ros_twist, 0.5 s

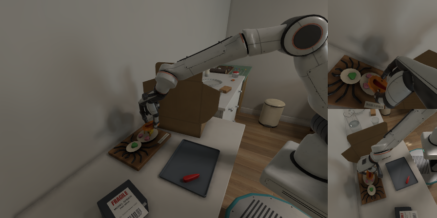R 663 385 124, -5 -1 -100, 100 8 -5, 31, tips 21 31 177, 22 103 178, 9 64 89, -15 61 79, -31 59 72. Camera 86 725 549, 71 -53 -46, -61 -79 -3

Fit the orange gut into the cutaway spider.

twist: {linear: {x: 0.046, y: 0.024, z: -0.055}, angular: {x: 0.01, y: -0.09, z: 0.47}}
gripper: {position: 0.016}
thumb: {thumb_x: 0.000, thumb_y: 0.000, thumb_z: 0.000}
index: {index_x: 0.000, index_y: 0.000, index_z: 0.000}
middle: {middle_x: 0.000, middle_y: 0.000, middle_z: 0.000}
ring: {ring_x: 0.000, ring_y: 0.000, ring_z: 0.000}
little: {little_x: 0.000, little_y: 0.000, little_z: 0.000}
